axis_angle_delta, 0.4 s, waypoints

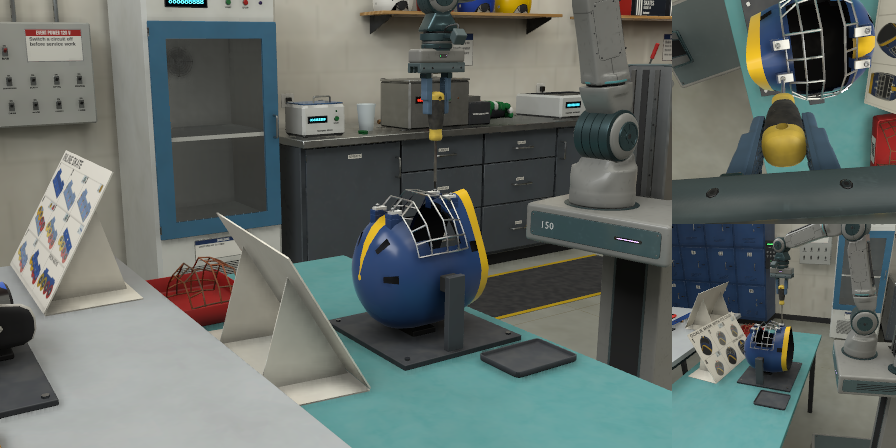R 446 -166 1218, 0 0 -100, 97 -22 0, 31. Base. Camera 1641 933 1331, -63 -75 -22, -77 64 -1

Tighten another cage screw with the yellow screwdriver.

position: 0.0 0.0 -0.8; rotation: 0.00 0.01 -1.00 2.0; gripper: 2.2
base: 0.0 0.0 0.0
